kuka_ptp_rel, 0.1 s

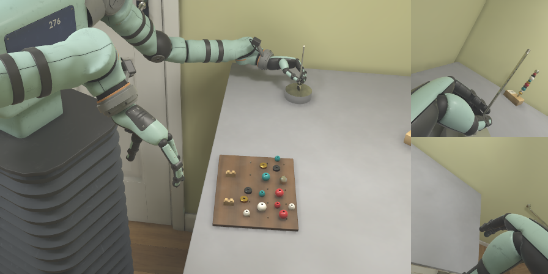R joints 100 67 -79 118 -135 90 -129, 482 -145 309, 0 0 -100, 100 0 0, 81, tips 13 -10 103, 18 89 104, 3 90 105. L joints -1 37 40 60 127 -52 6, 403 644 66, 81 -54 -22, -55 -83 0, 1, tips 12 -31 104, 18 -45 105, 3 -46 106. Torso joints 316. Base. Camera 923 -671 875, -44 67 -60, 84 55 0

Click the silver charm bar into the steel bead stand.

L: PTP_REL {A1 -0.97, A2 0.49, A3 -0.05, A4 1.08, A5 -0.21, A6 0.25, A7 0.92}
L: GRIP(21.4)
L: SET_thumb({thumb_x 1.0, thumb_y 5.5, thumb_z 0.0})
L: SET_index({index_x 0.0, index_y -7.7, index_z -1.1})
L: SET_middle({middle_x -0.1, middle_y -4.8, middle_z -1.0})
